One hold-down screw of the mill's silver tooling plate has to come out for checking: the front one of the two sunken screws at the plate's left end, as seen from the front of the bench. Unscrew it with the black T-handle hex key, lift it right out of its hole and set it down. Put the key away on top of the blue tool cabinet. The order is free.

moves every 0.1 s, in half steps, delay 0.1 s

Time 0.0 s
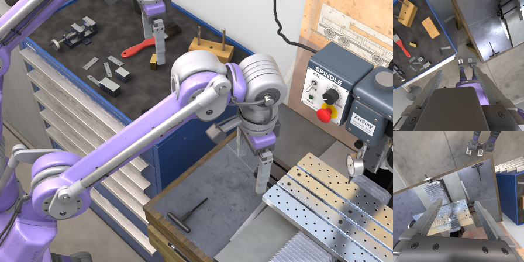C551 R526726404500600500464500593080e441707383 L476716481500600500536500407080e391699461

hold
R496506501500498500500 L494498502
R487514503502496499500 L484498506
R474528507502492499500 L467494513
R460542512500488497500 L450490522
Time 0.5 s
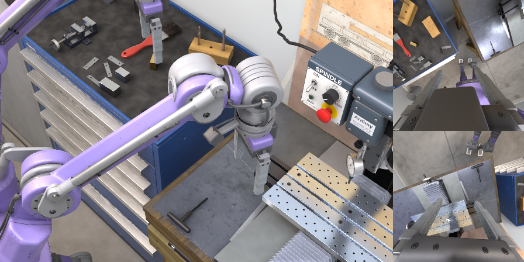C551 R525728405500600501462500592080e437705382 L473716482500600500536500407080e389698461

R447556515502484496500 L436488530
R436568519503480495500 L423486533
R432576520505480496500 L417484536
R432576520503478497500 L415484537
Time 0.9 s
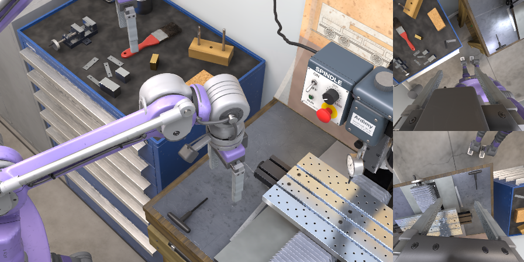C551 R512742408504600502450500587080e416697378 L459713489500600500536500407080e378696459

R432574520502478496500 L417486539
R432574520503480495500 L418486537
R436574519505480496500 L417486536
R441574517503480497500 L417484536
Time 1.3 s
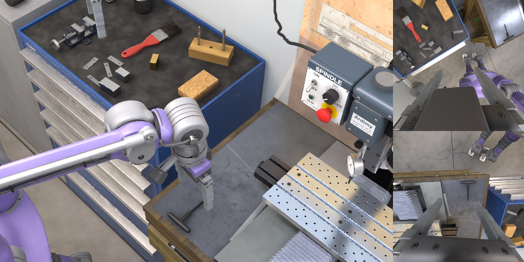C551 R498758412507600505437500578080e398694372 L440710497500600499536499407080e368695453

R451574517502484499500 L424486535
R467572513502488499500 L434488531
R482566510 L449492524
R494558508500498500500 L466494516
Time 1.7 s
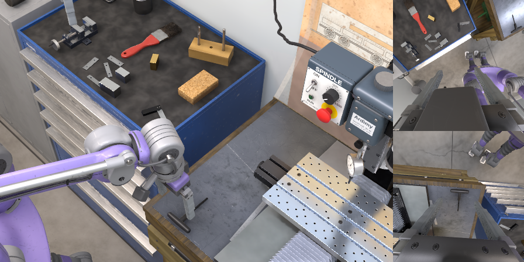C551 R488775415508599508429500570080e390695368 L424707504501600499536499407080e365695446

R501544504500498500500 L481496509
R503528500
R500516500
R500508500
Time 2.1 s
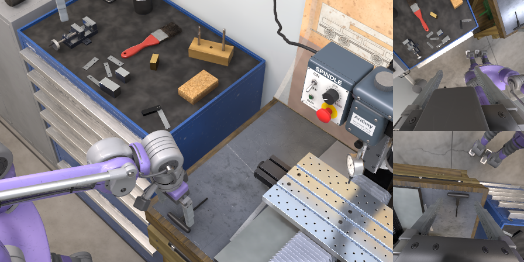C551 R488783416508599508428500569080e392695368 L421706505500600500536500407080e365695444

hold
hold
R501500502
R501506502
R500512500
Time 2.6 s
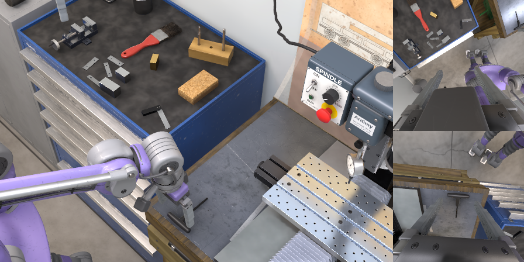C551 R488784416508599508428500569080e393695368 L421706505500600500536500407080e365695444

R502520499
R503526500
R503530503
R503532503
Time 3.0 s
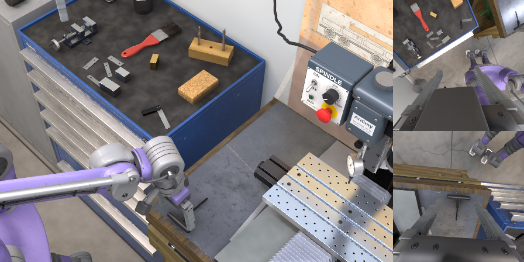C551 R488788416508599508428500569080e394695369 L421706505500600500536500407080e365695444

R501530502
R501528502
R501522502
R501516502
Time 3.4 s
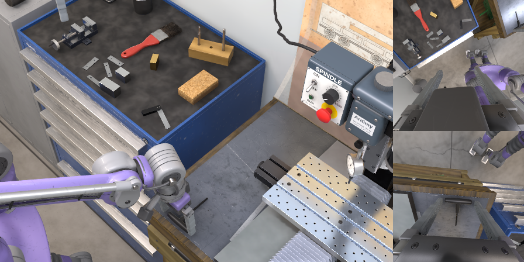C551 R489795417508599508428500569080e397694371 L421706505500600500536500407080e365695444

R501512502
hold
R500502500
hold
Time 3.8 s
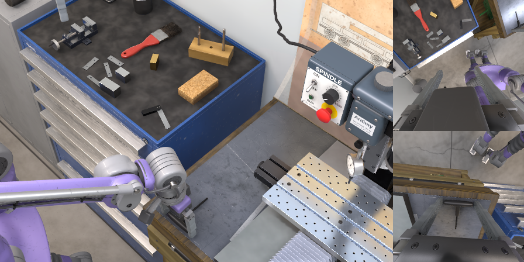C551 R489797417508599508428500569080e399694371 L421706505500600500536500407080e365695444

hold
R500500500501500502460
R500500500501500502460
R500500500500500500460
R500500500500500500460
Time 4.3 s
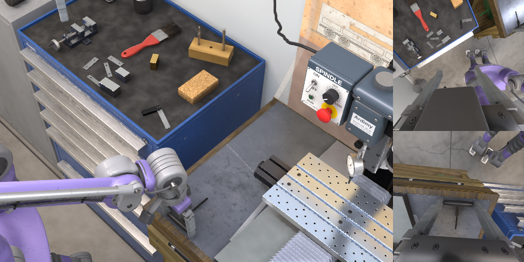C551 R489797417507599508428499569072e399694371 L421706505500600500536500407080e365695444

R500500500500500500490
R500500500500500500490
R500500500500500500490
hold
R500498500
R500492500
R500484500499500498500
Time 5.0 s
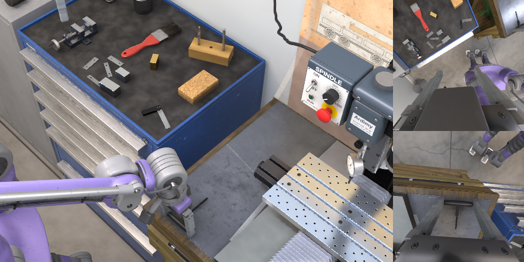C551 R489797417507599508428499569071e399694371 L421706505500600500536500407080e365695444

R503472500497496497500
R507460499495490494500
R511452498488482489500
R516450497483474483500
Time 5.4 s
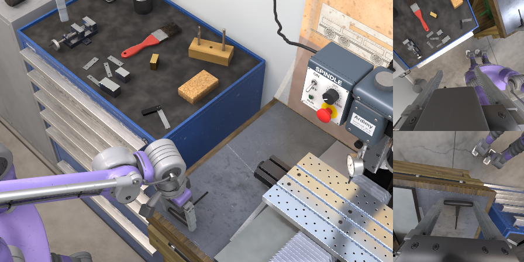C551 R490790417510599505425504566071e396695370 L421706505500600500536500407080e365695444

R523450499479466479500
R526450499476460476500
R528450499475460474500
R531446499473460473500
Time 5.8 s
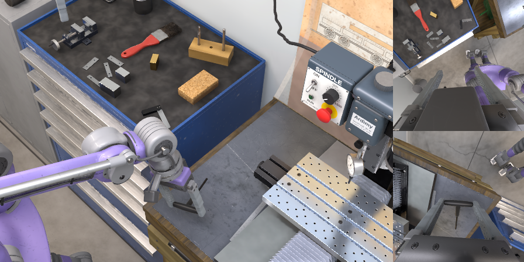C551 R495779416526596494413527541071e393695367 L421706505500600500536500407080e365695444

R533442501472462474500
R534442499472462474500
R538442501470462475500
R540444503469464474500
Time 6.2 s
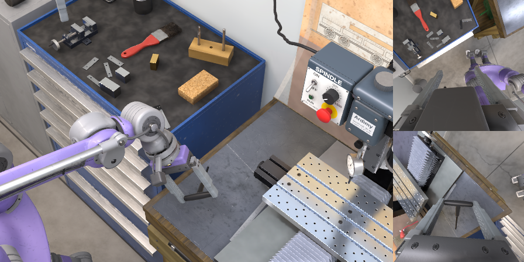C551 R502766416548587485413549506071e392695363 L421706505500600500536500407080e365695444

R542446503468466472500
R545448503466466474500
R551450503465468475500
R554452503465470475500
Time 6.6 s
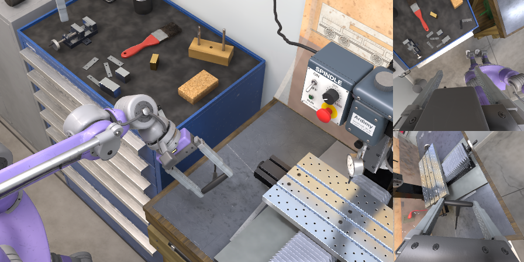C551 R512754417568571480427562471071e392695362 L421706505500600500536500407080e365695444

R556456506462470475500
R559460507459472475500
R562464507459476475500
R566470506458478476500
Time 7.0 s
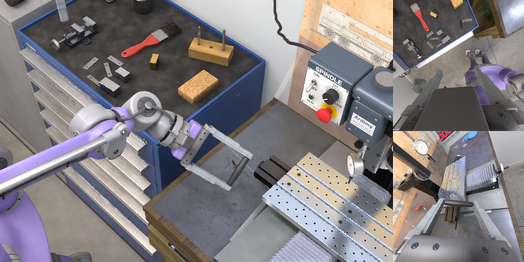C551 R525745418583551479448560439071e395695364 L421706505500600500536500407080e365695444

R570478507456480477500
R573484508455482479500
R575494509456484480500
R572502509459488483500
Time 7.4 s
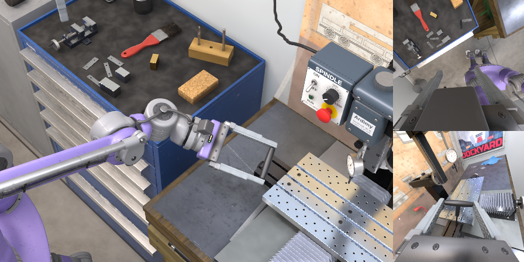C551 R540741420593529479468542415071e402695371 L421706505500600500536500407080e365695444

R556506506467492487500
R541508504476494491500
R524508503488496495500
R511506501495498497500
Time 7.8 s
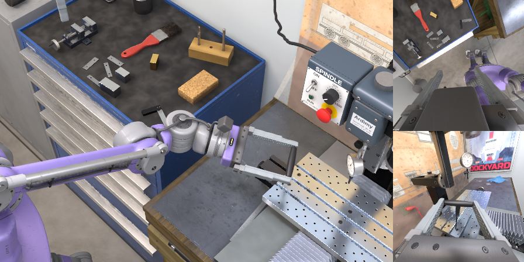C551 R552742422597515479476524406071e412696378 L421706505500600500536500407080e365695444

R503504500
R500502500
hold
hold
R502506499
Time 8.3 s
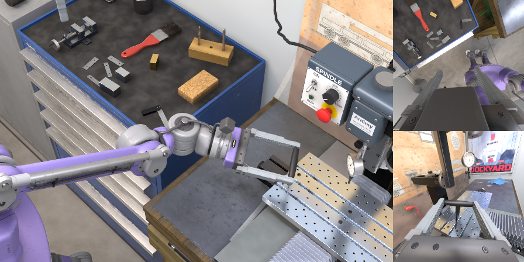C551 R553743422597514480477523405071e413696379 L421706505500600500536500407080e365695444

R502514499
R502514499
R500512500
R501510502
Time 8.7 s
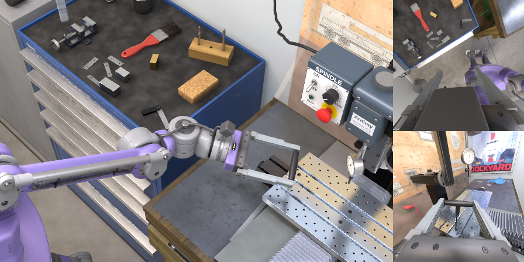C551 R553745421597514480477523405071e414697380 L421706505500600500536500407080e365695444

R501508502
hold
R501506502
R501506502500500503500
hold
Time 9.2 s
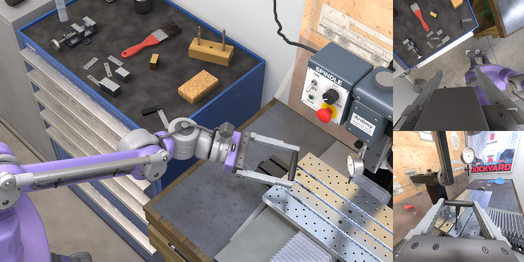C551 R553746422597513479477523405071e415697380 L421706505500600500536500407080e365695444

hold
R502506499
R500504497
R502504496
R500504494
hold
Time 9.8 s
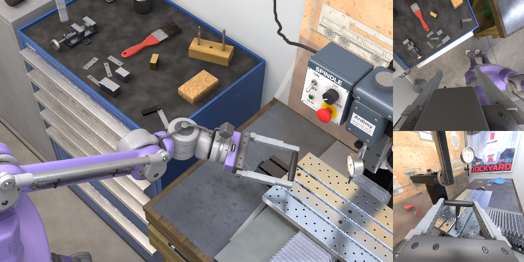C551 R553746421597513480477523406071e414697380 L421706505500600500536500407080e365695444

hold
R500502500494502502500
R502500506488500505500 L500500500
R504500510484500506500
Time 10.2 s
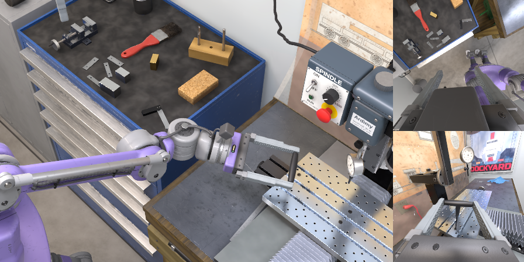C551 R553746421597514479477522405071e415697380 L421706505500600500536500407080e365695444

R502502511483500505500
R503502513483500505500
R505502514483500505500
R505504514483500505500
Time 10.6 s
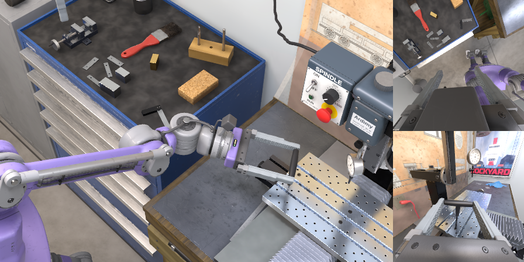C551 R553746424596514478476511403071e416697382 L421706505500600500536500407080e365695444

R503502513486500505500
R502502509
R501502504498500501500
hold
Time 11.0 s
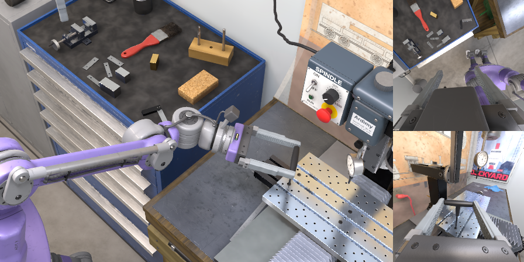C551 R554746426596515476476500403071e418698383 L421706505500600500536500407080e365695444

hold
hold
R501502502500496500500
R501502502500490500500
R501502502501482502500
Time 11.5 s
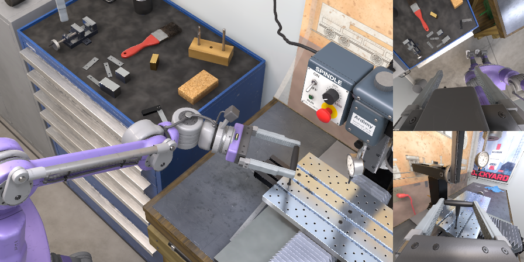C551 R554746427596514478478499403071e418698383 L421706505500600500536500407080e365695444

R501502502501474502500
R500502503500468500500
R500502503500464500500
R500502503501464502500
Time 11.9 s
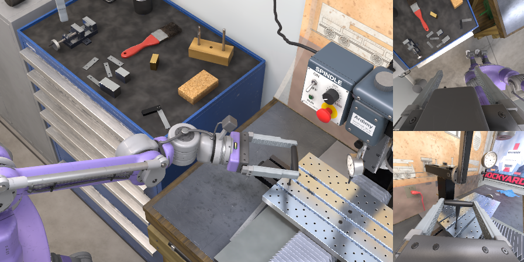C551 R554746427599514498498500400071e413696379 L421706505500600500536500407080e365695444

R500502503500464503500
R500502503498462501500
R500500503498462501500
R498500501498462501500
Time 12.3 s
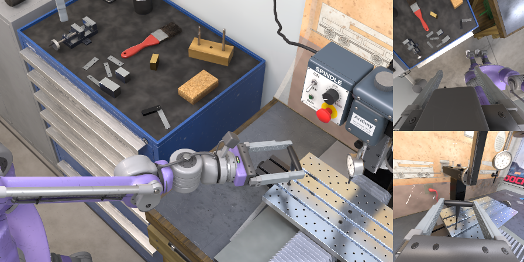C551 R554746427596513526527501404071e408695376 L421706505500600500536500407080e365695444

R498500501498462501500
R497502503498464501500
R498502501498464501500
R498502501498462501500
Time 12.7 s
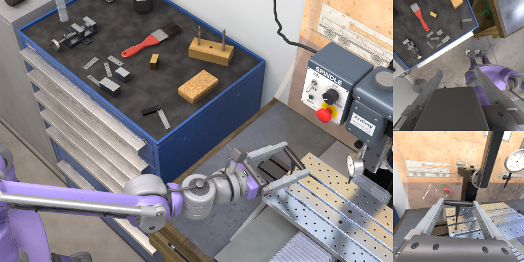C551 R554746428584514552552501415071e409695376 L421706505500600500536500407080e365695444

R498502501498462501500
R497500500497466500500
R497500500497472500500
R499502498498480501500
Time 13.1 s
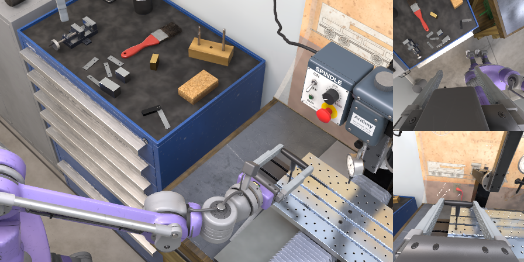C551 R554746428568514572573500432071e416697377 L421706505500600500536500407080e365695444

R499502498500488500510
R499502498498494501500
hold
hold
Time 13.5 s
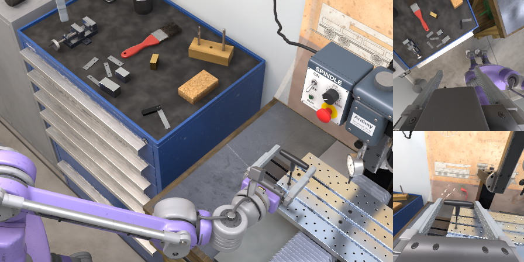C551 R553746428561514578578500438080e420698377 L421706505500600500536500407080e365695444

hold
hold
hold
R497498497497502503500
R496498495494502505500
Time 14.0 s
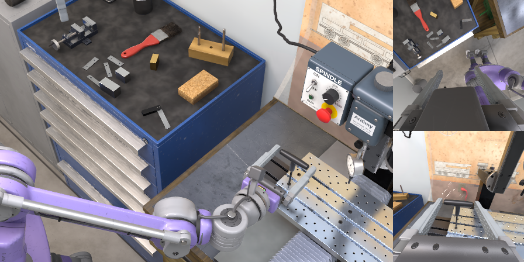C551 R553746428561515578578500438080e420698377 L421706505500600500536500407080e365695444

R493498492488504511500
R491496489482508516500
R485496492479510521500
R482498497477510523500
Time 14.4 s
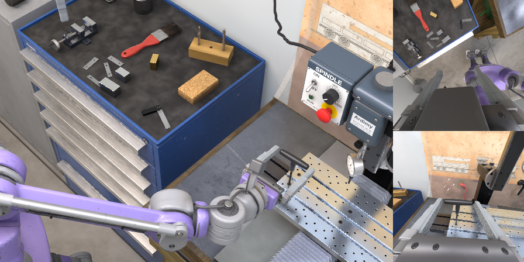C551 R552745427563526573576501435080e415696376 L421706505500600500536500407080e365695444

R483500505474512522500
R482500510473512524500
R485498510477510523500
R489500509482508519500
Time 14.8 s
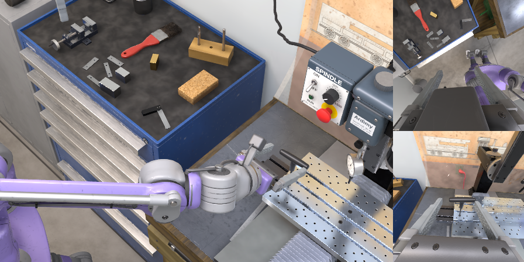C551 R548745427561550561570501429080e408695376 L421706505500600500536500407080e365695444

R502500509486506512500
R512500508491504508500
R521500511
R525502513
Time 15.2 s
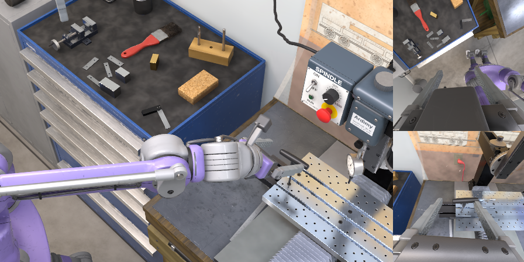C551 R548745429558562552566500425080e410696376 L421706505500600500536500407080e365695444

R523500520
R517500525
R512500532
R508500536
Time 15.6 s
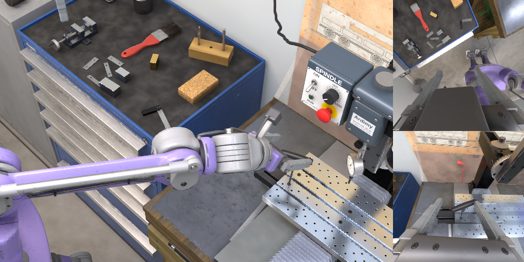C551 R553745433558563552566500425080e415697378 L421706505500600500536500407080e365695444

R497500540
R488500537
R477500531
R469500522
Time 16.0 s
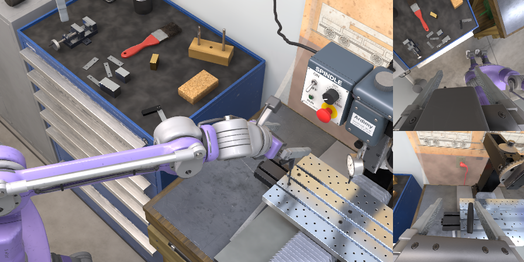C551 R552745441558563552566500425080e417697379 L421706505500600500536500407080e365695444

R464500510
R463500500
R465500491
R467500481
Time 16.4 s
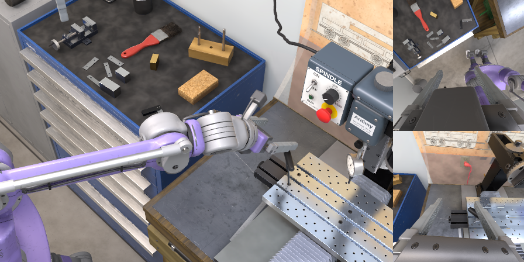C551 R545745444558563552566500425080e411696377 L421706505500600500536500407080e365695444

R475500471
R482500465
R494500460
R504502459
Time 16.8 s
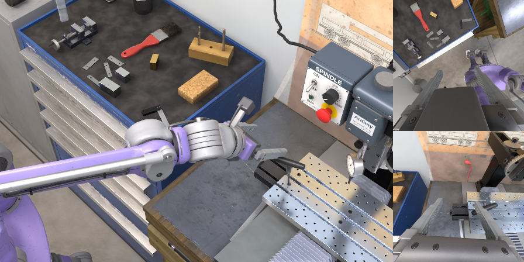C551 R539745438558563552566500425080e404695375 L421706505500600500536500407080e365695444

R515502463
R525500470
R532500479
R536500487
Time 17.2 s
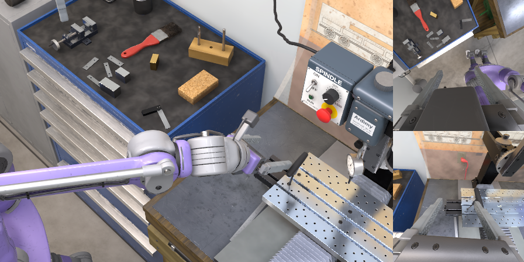C551 R542745431558563552567500425080e405695375 L421706505500600500536500407080e365695444

R537500500
R535500509
R521500508
hold
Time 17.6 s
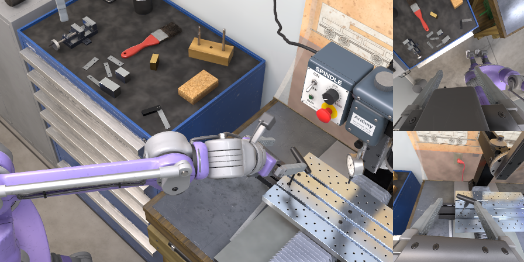C551 R550745430558563552566500425080e412696377 L421706505500600500536500407080e365695444

hold
hold
R501502502
R503502503
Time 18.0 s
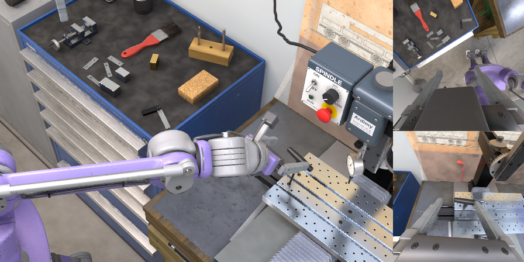C551 R551745430558563552566500425080e413696377 L421706505500600500536500407080e365695444

R512500516
R519500531
R516502539
R506500540
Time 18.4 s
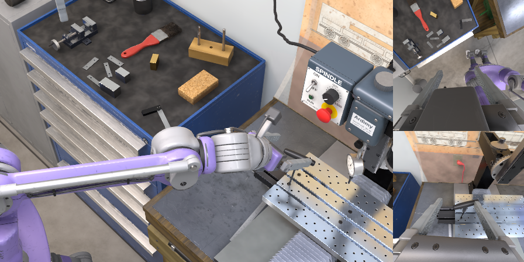C551 R553745434558563552566500425080e415697378 L421706505500600500536500407080e365695444

R490500540
R479500537
R470500526
R465500518
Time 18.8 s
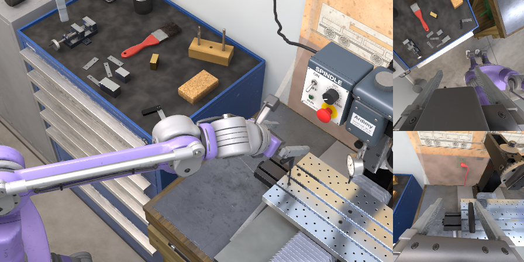C551 R551745442558563552566500425080e416697378 L421706505500600500536500407080e365695444

R461500505
R461500492
R466500479
R472500471
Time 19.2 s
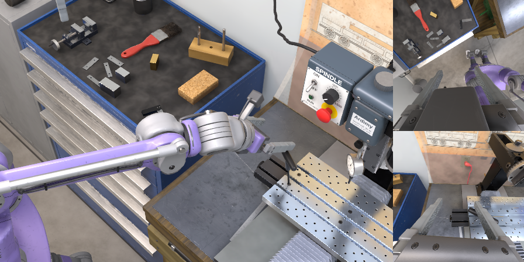C551 R543745443558563552566500425080e409695376 L421706505500600500536500407080e365695444

R481500463
R493500458
R506502458
R518502460
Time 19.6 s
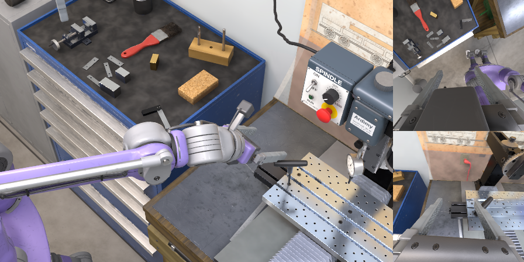C551 R539744436558563552567500425080e403695375 L421706505500600500536500407080e365695444

R529500469
R535500480
R539500493
R539500505
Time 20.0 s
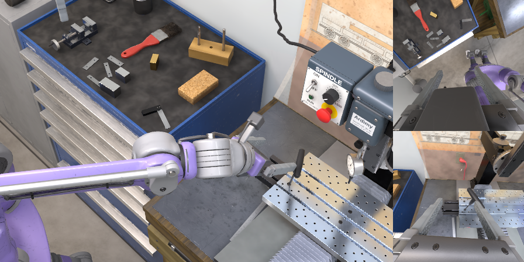C551 R545745429558563552567500425080e407695376 L421706505500600500536500407080e365695444

R537500518
R531500529
R519500537
R509500540
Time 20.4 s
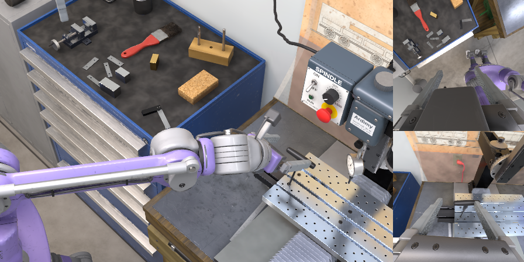C551 R552745433558563552566500425080e415696377 L421706505500600500536500407080e365695444

R497500542
R486500539
R474500531
R466500522
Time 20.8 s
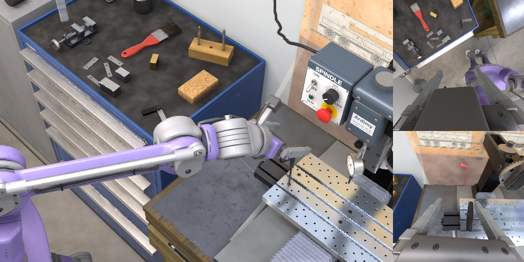C551 R552745441558563552566500425080e417697378 L421706505500600500536500407080e365695444

R461500510
R460500500
R464500486
R469500474
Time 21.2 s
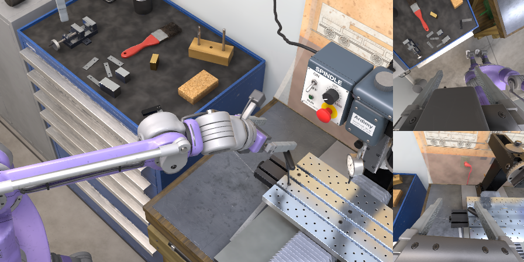C551 R544744444558563552566500425080e410696377 L421706505500600500536500407080e365695444

R477500465
R487500461
R501500459
R512502460
